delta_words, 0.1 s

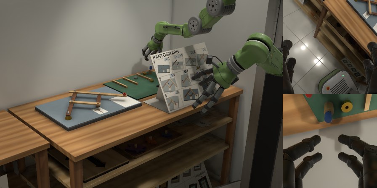R 68 692 2319, -26 82 51, -89 0 -46, 29, tips 18 -23 147, 18 22 147, -18 23 146, -18 -23 147. L 210 497 1240, -62 73 29, 8 -31 95, 126, tips 18 74 147, 18 -74 147, -18 -74 147, -18 74 147. Base. Camera 809, 1 38 93, 100 -2 0

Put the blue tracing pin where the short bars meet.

R right 1 down 3 tipaway 0 open 1t500500500i500500500m500500500r500500500 L right 0 B500500500
